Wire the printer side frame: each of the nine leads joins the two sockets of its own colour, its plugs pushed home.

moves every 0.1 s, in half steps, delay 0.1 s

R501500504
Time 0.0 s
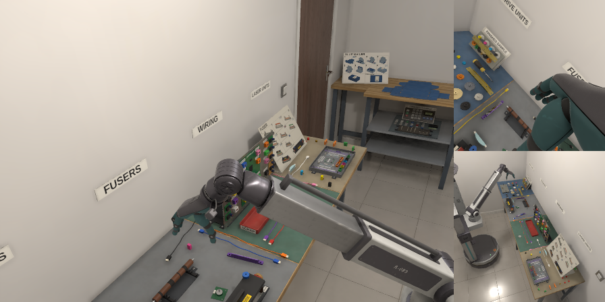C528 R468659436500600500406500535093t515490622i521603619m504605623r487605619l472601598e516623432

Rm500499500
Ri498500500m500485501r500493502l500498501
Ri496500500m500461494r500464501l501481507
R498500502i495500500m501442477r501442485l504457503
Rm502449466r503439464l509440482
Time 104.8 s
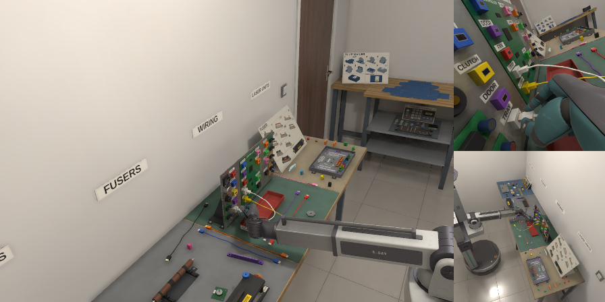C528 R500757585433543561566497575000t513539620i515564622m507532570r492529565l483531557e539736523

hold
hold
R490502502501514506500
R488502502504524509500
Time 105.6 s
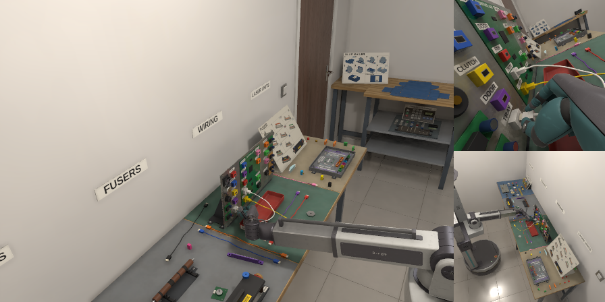C528 R500757585436542564571500571000t513540620i515565622m507532570r492529565l483531557e535734523

R491500506489506498500
R493504507500492500500
R495506507511486502500
R495506507515488505500
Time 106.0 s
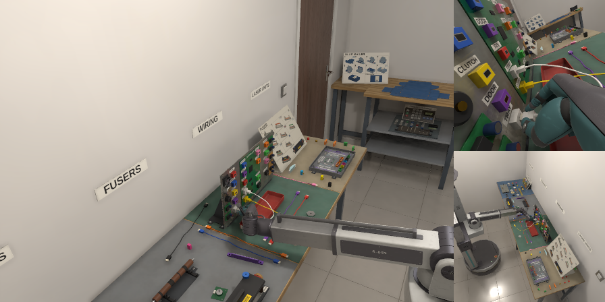C528 R500756585437546563571502570000t513540620i515565622m507532570r492529565l483531557e536734523

R493506505505502505500
R491504504492514503500
R489502506494508499500
R493502507499496496500
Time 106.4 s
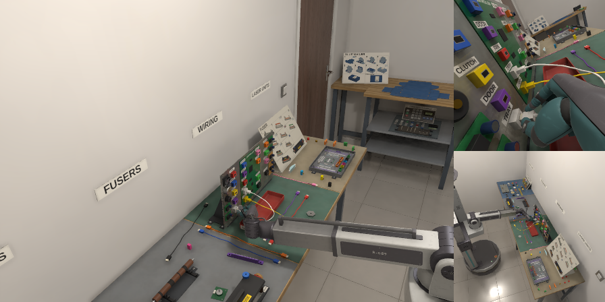C528 R500757585437542565573503568000t513540620i515565622m507532570r492529565l483531557e534734523

R493502507501492496500
hold
hold
R493504505503502506500
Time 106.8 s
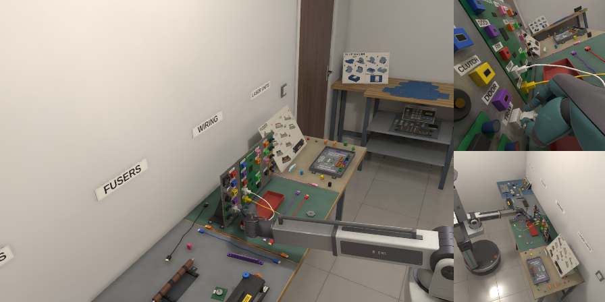C528 R500756585437544564571501570000t513540620i515565622m507532570r492529565l483531557e535734523

R491504506506502509500
R491504508503494506500
R494502509496488501500
R492500510489498498500
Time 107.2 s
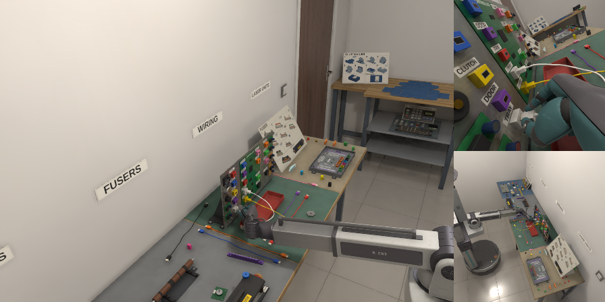C528 R500756585434541564570502571000t513540620i515565622m507532570r492529565l483531557e537735523

R489500508485512497500
R489502508489506498500
R492504510498492500500
R496506509509484504500
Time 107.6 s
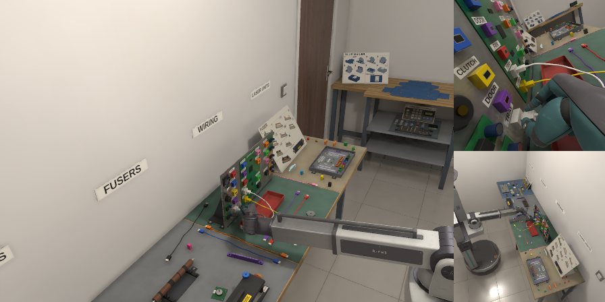C528 R499756586437546562572506569000t512540620i515565622m507532570r492529565l483531557e535732524

R494508509513486506500
R491506508505502505500
R489504506492516501500
R489502506494508499500
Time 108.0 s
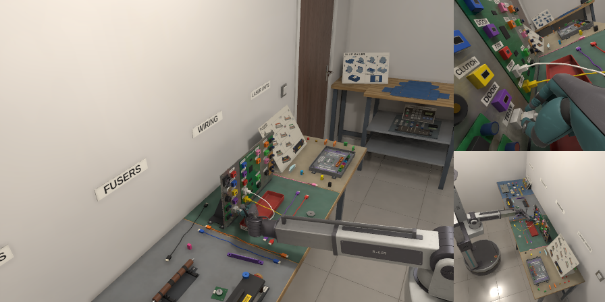C528 R499756586434542562570505571000t512540620i515565622m507532570r492529565l483531557e535733524

R491502508499494496500
hold
hold
R495502507
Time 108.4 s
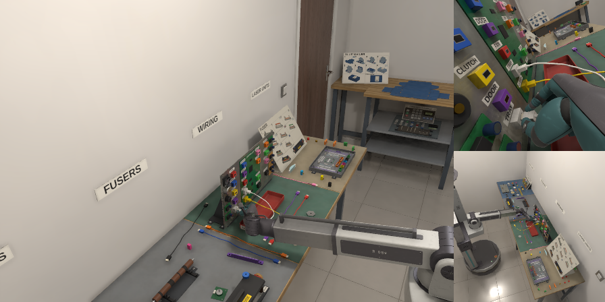C528 R499756586435544561570505571000t513540620i515565622m507532570r492529565l483531557e536733524

R497502505
R497502505t504508497i502485497m500500503r499500502l500500502
Rt503495501i501497500m500501510r499499506l500500505
Rt502487502i500505500m500502512r499501510l499501512
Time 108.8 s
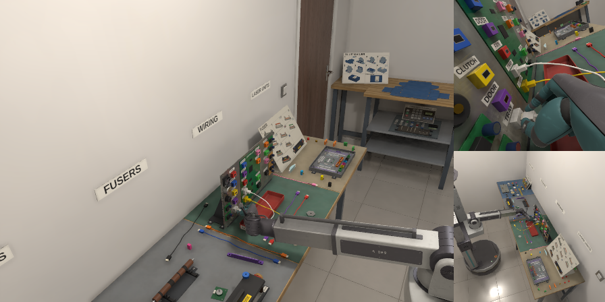C528 R499756586434544561570505571000t513539620i515564623m507532571r492529566l483531557e536733524

Rt502486502i500507501r500502507l500501508
Rt500489501i499507500m499503509r500502505l499501505
Rt500495500i499503500r500501504l500501503
Rt500499500r499501504
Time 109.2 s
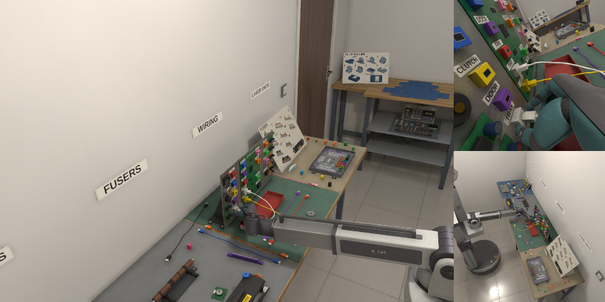C528 R499757586434544561570505571014t515524622i515571623m506536586r492531576l482532567e536733524

Rm500501501r499501504l500501504
hold
R500500502r500501501
R503500504
R509500504500498500500t500502500i500498500r500500499
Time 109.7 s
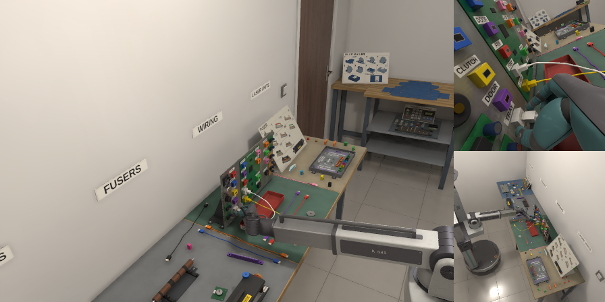C528 R499757586434544561570505571014t515524622i515571623m506537587r491532580l482533570e536733524

R518502497502490500500t501504499i501495499r500499498
R526504487506480497500t501511497i502488498m500499497r500499496l501499498
R529506483508476497500t500501500i500498500m500499500r500499499l500500501
R527506483506476499500t500506499i500494499m500499498r500499497l501500499
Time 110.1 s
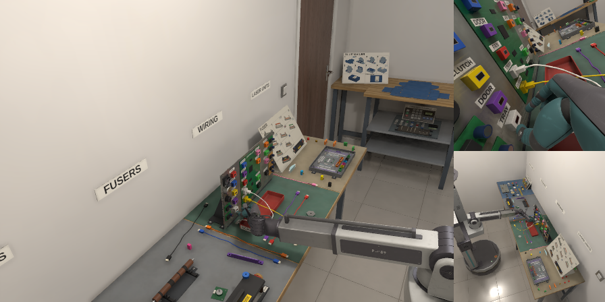C528 R503757584429543556562502578003t516531620i516563622m506536585r491531578l482532569e547735523

R518502489504486499500t501511496i502489497m500498496r501499496l501499497
Rt499496501i499505501m500501501r501500500l500500501
Rt499492502r500501501
Ri498511502
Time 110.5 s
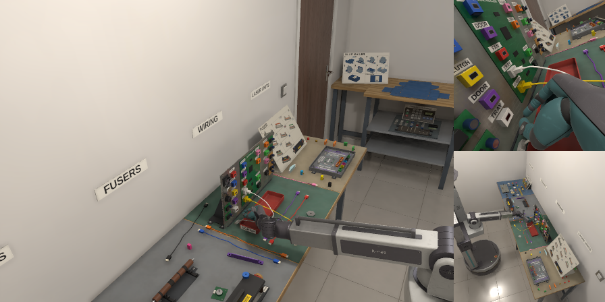C528 R506757582425542550556500583000t515533620i516561622m506535584r492531577l482531568e552735522

R498500502500500498500
R494502501494500491500
R490502500488498480500
R488500500483498473500
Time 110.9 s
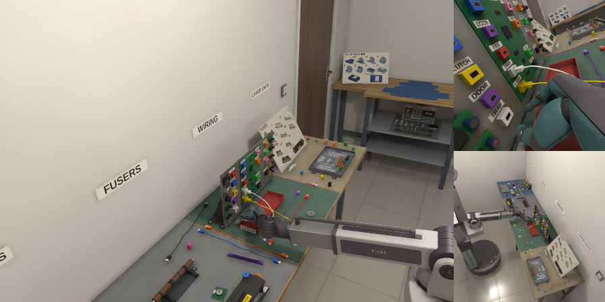C528 R506758582426545550556500583010t515527622i515568623m506537586r491532578l482532570e551734522

R488502500480498469500
R486502499480498469500
R484502499480498469500
R484502501480498467500
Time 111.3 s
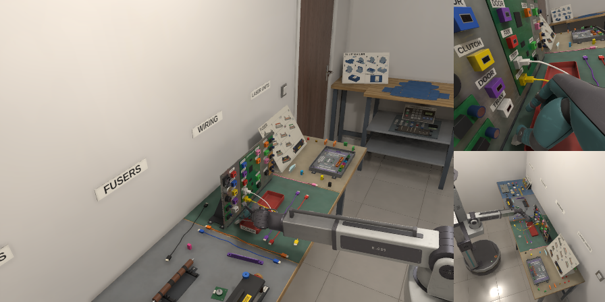C528 R503759581439569540554499584011t515526622i515568623m506537586r491532578l482532570e542724526

R484504501480498467500
R484502501480498469500
R486504501480498469500
R484502501480498467500
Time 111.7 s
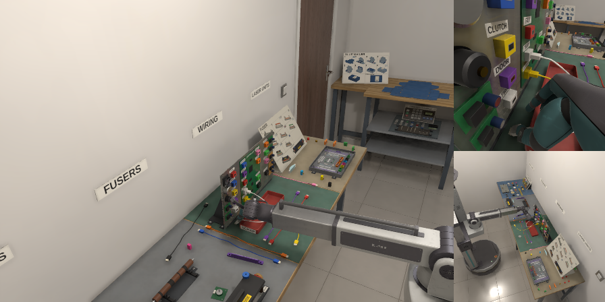C528 R501760580457586527552499585011t515526622i515568623m506537586r491532578l482532570e531717531

R484504501480498467500
R484508501480498469500
R486510501483498473500
R490516502489498482500
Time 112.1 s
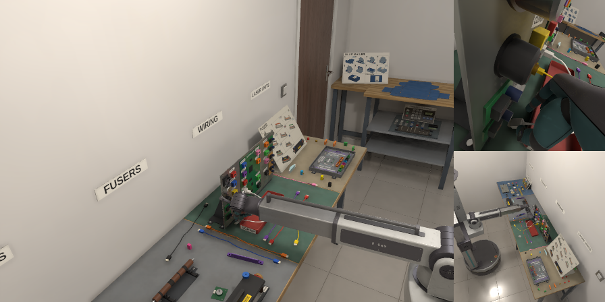C528 R498762580476596515551499586011t515526622i515568623m506537586r491532578l482532570e522714536

R496522503494500491500
R498522502
R500518500
R500510500
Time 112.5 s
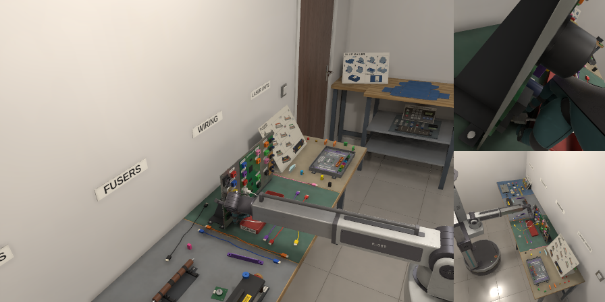C528 R497766580485598509551500586011t515526622i515568623m506537586r491532578l482532570e517717539

hold
hold
hold
R498502502500496500500
R497502505500492500500t500502500i500497500
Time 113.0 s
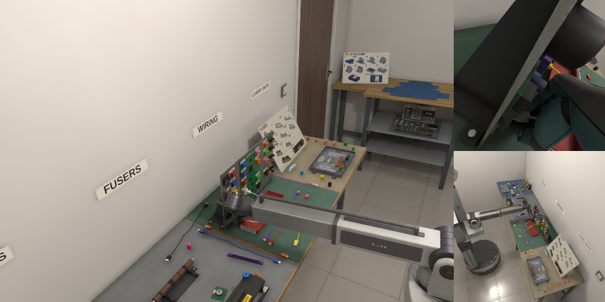C528 R497767580485598509550500587011t515526622i515568623m506537586r491532578l482532570e517718539

R497502505t500505500i501494499
hold
Rt500504500
Rt500504500i500501500
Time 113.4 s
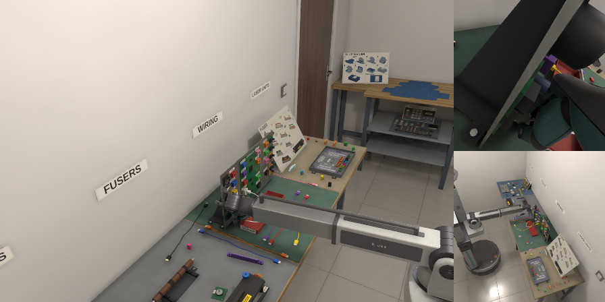C528 R497767580485598509548500588003t515531622i516562622m506537586r491532578l482532570e517718539

Rt500504500i499503500
Rt500504500
Rt500504500i500502501
Rt500504500i500504501
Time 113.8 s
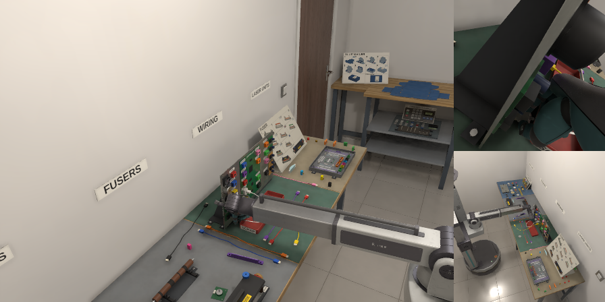C528 R497767580485598509548500588001t515535622i515565622m506537587r491532578l482532570e517718539

Rt500504500i500506501
Rt500504500
Rt500504500
Rt500504500
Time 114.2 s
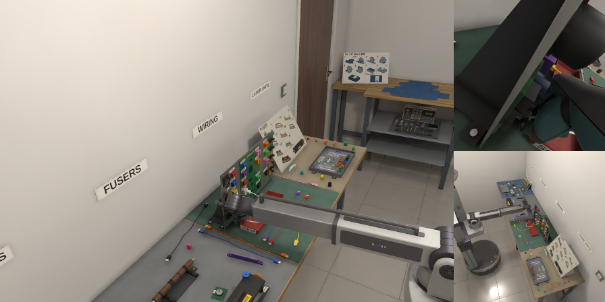C528 R497767580485598509548500588000t515539622i515571623m506537587r491532578l482532570e517718539

Rt500504500
Rt500501500i500496500
Rt501506497i501488499m500499499r500499498l501500499
R500500500t500502499i500495499m500499500r500499500l500501501
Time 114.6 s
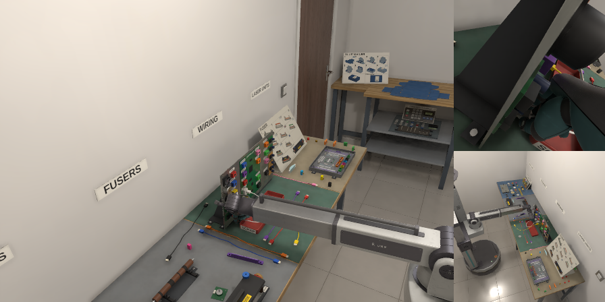C528 R497767580485598509548500588000t516540623i515568623m506537587r491532578l482532570e517718539

Rt500505498i500496500r500500499
Rt501512495i501491499m500499497r500499497l501500499
Rt502518492i502485497m500498496r500499496l502499496
Rt501519491i502484496m500498496r500499496
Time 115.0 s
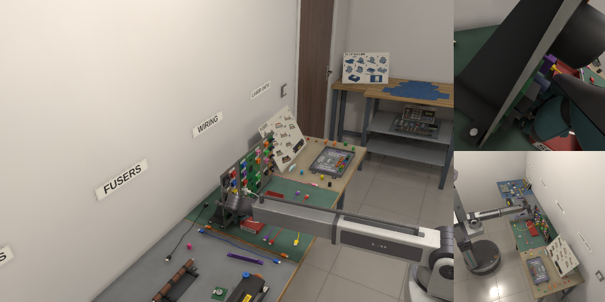C528 R497767580485598509548500588000t516540622i515566623m506536586r491531577l482532569e517718539

Rt501518492i502484496m500498496r500499496l502499496
R500496500m501498496r500499496l501499496
R502484500t502517493m501498496r500499496l501499496
R506470499500500502500m500498496r500499496l501499496
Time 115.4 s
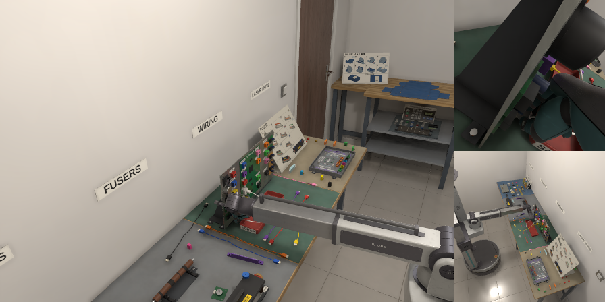C528 R497767580485598509548500588000t515541622i515566623m506535583r492530573l483531564e517718539

R513462496506502513500m500498496r500499496l501500496
R519462494512504524500m500499496r500499496
R519470494514504524500m500499496r500499496
R513480496511504518500m500499496r500500496l500501498
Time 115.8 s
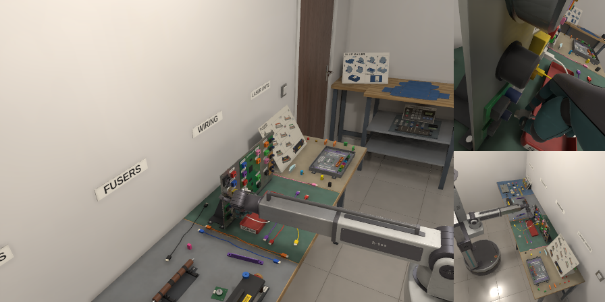C528 R500758579472595516550500587000t516541622i515566623m506535580r492528568l484530559e526712534

R506490499506502511500m500499496r500500496
Rm500499496
Rm500499496r500500497
Ri503483496m500499496
Rt501518492i503481496m501499496
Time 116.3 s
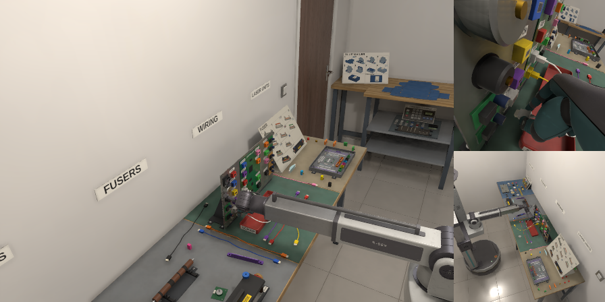C528 R501757579467593519550500586000t516541622i515567623m506534576r492528565l483531557e528712533

R507500505506502509500t501520491i503479495m501499496
R516498509512504520500m500499496
R521498513515504528500t502520490
R519498515517504529500t503520490
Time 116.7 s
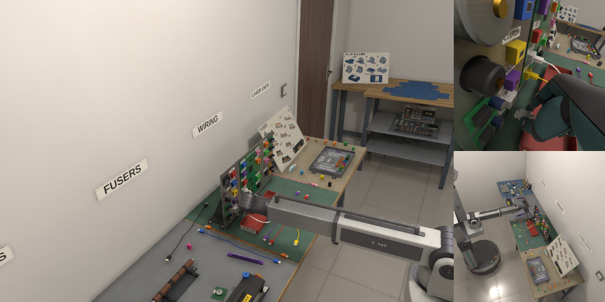C528 R502757580461589524552500586000t515541622i515566623m507533571r492528565l483531557e532714532

R511500516516504523500
R502502514511502518500t503520491
R499502508
hold
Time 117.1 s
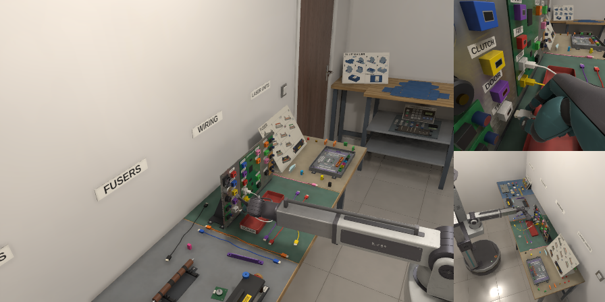C528 R504756584446577534554500584000t515541622i515566623m507533570r492528565l483531557e541719530

hold
R496502501505500505500
R492502499510500510500
R492502499511502514500
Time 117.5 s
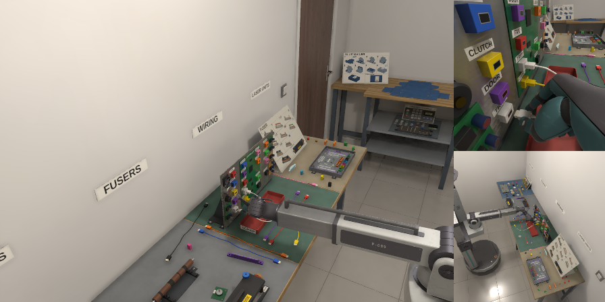C528 R504756584445576535554500584000t515541622i515566623m507533570r492528565l483531557e541720530

R492504499511502514500
R492502501508502509500
R494500503
R497500505
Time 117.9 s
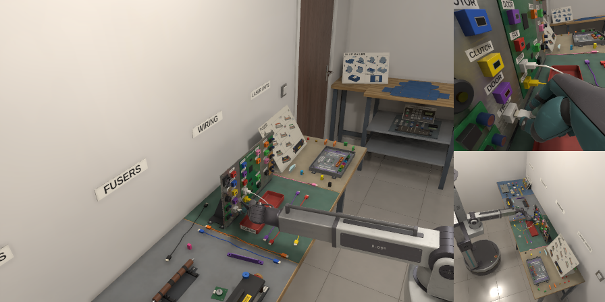C528 R502756584439567541555498584000t515541622i515566623m507533570r492528565l483531557e542724528

R495502505
R494500503501500496500
R494500503501498494500
R497502505498494498500
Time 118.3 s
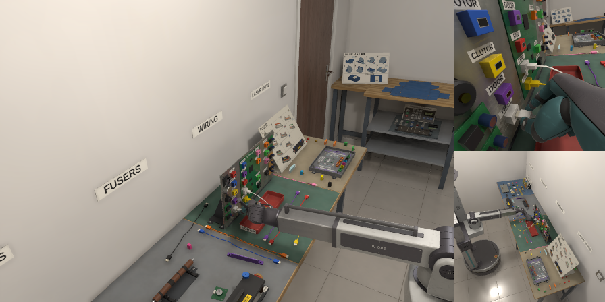C528 R501756585440568542555497583000t514541622i515566623m507533570r492528565l483531557e541724528

R499504506497492507500
R497506505498498513500
R496506501499506516500
R494504499498510511500
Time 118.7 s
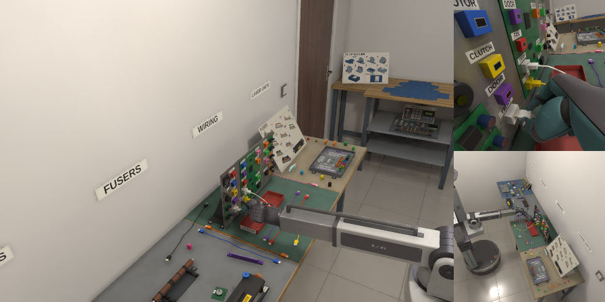C528 R501756585436566539553500585000t514541622i515566623m507533570r492528565l483531557e543724529

R492502499498510500500
R492500501502502489500
R492500503503494483500t505520491
R495502505503494491500
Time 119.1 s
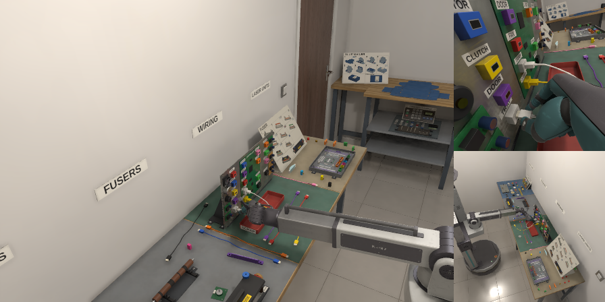C528 R501756585438566543557500582000t514541622i515566623m507533570r492528565l483531557e540724528

R497504505501496504500
R496504503499498506500
hold
R494502503
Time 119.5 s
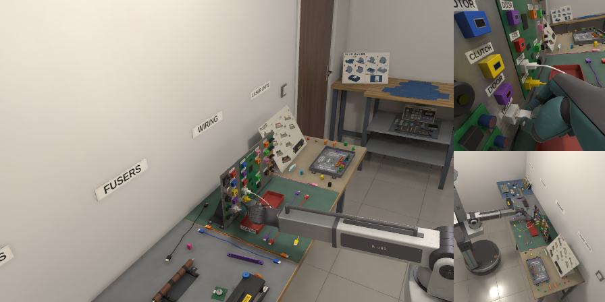C528 R501756585437566542555499584000t514541622i515566623m507533570r492528565l483531557e542725528

hold
R494502503500500502500t506521490i504478494
R496502503499502508500t506522489i504477494
R496504503499504516500
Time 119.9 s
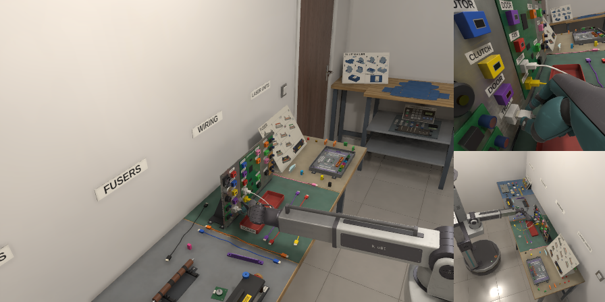C528 R501756585437565542555500583000t515541622i516566623m507533570r492528565l483531557e542725528

R496504501501502518500i503476493
R496504501507500517500
R496506501509500517500
R496506501511500516500t503523489i503475493
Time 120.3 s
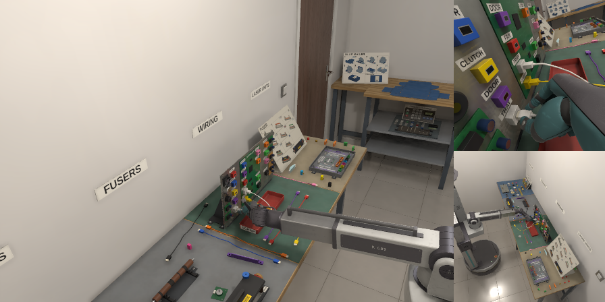C528 R501756585430555545557505582000t515541622i516566623m507533570r492528565l483531557e545729527

R496504503511500516500
R496504503509500515500
R494504501510504512500
R492506499512506508500
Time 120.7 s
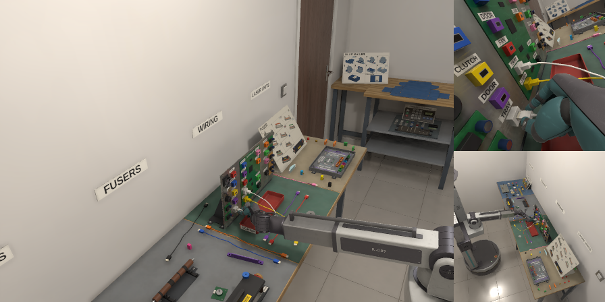C528 R501757585425545549556505582000t513542622i515566623m507533570r492528565l483531557e547733525

R492504503505496505500
R495500507496488503500
R493496505487500498500
R488496502483512495500
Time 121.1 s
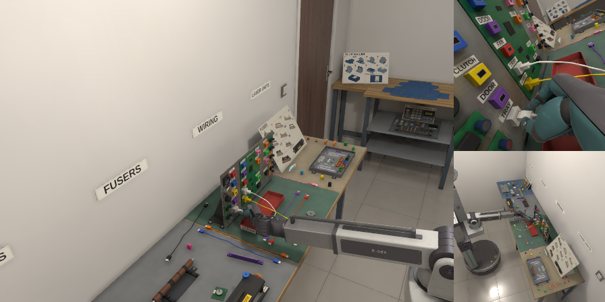C528 R501757585423541548555506583000t513542622i515566623m507533570r492528565l483531557e547734525

R488498502489504496500
R493500505500492500500
R495504507511486504500
R493506505515486505500
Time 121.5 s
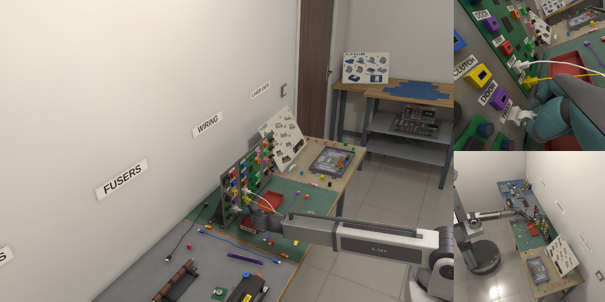C528 R501757585424544548556509582000t512542621i515566623m507533570r492528565l483531557e547733526

R490504502505502505500
R488502500492514503500
R488500502492508499500
R491500504499496496500
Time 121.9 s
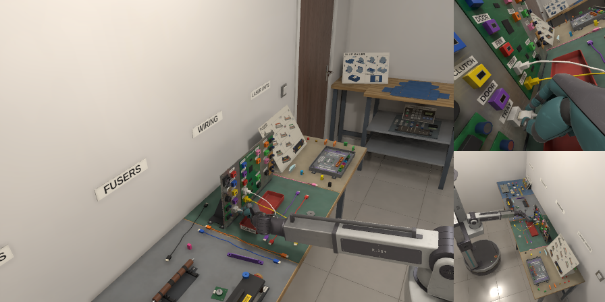C528 R501757585424541550558509581000t512542621i515566623m507533570r492528565l483531557e546733525

R493502505501492496500
hold
hold
R490502502503504506500t506524488i504474492
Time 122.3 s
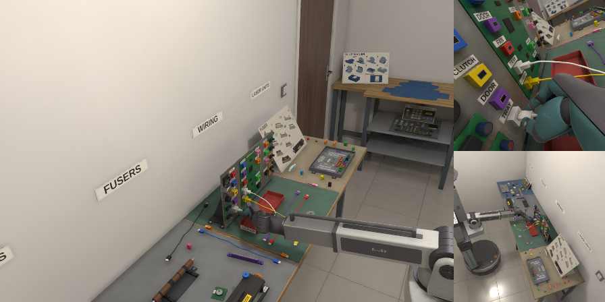C528 R501757585424543548556508582000t512542621i515566623m507533570r492528565l483531557e547733526

R488504502504508511500t507525487i505472491
R489504506499498508500
R491500508494488503500
R489498508486498499500
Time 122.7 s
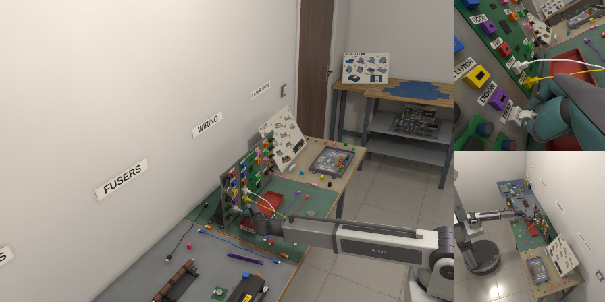C528 R501757585422539549556511582000t511543621i515567623m507533570r492528565l483531557e548734526

R487498504481512497500
R487500504489506498500
R489502506500492500500
R493504507511484502500
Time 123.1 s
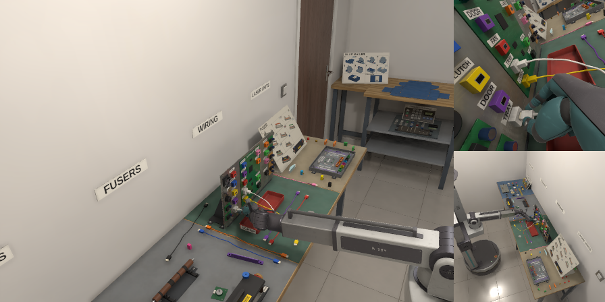C528 R500756585424544548560517579000t511543621i515567623m507533570r492528565l483531557e545730527

R493506505517486505500
R489504504505502505500
R486502501492514503500
R488500502494508499500
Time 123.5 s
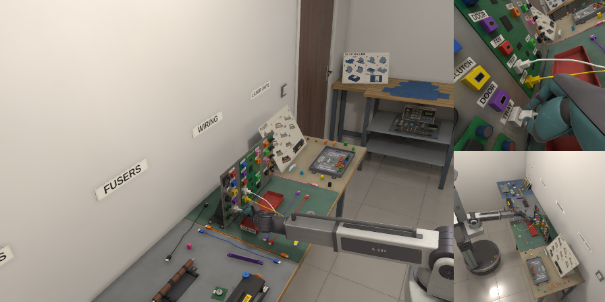C528 R500757585422540548556514581000t510543620i515567623m507533570r492528565l483531557e546732526

R489502504499496496500
R491502506502492498500
hold
R491502504500498500500
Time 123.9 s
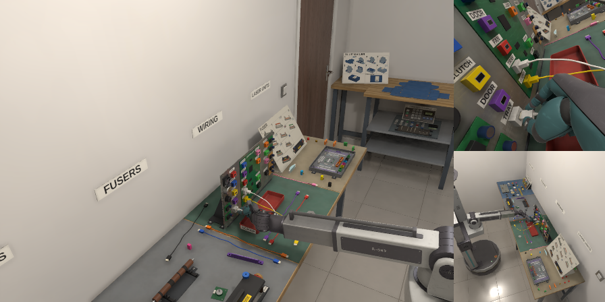C528 R500757585422542547556514581000t511543620i515567623m507533570r492528565l483531557e547732527

hold
R489502504500500500500
R488502502502508502500
R486502501505516505500
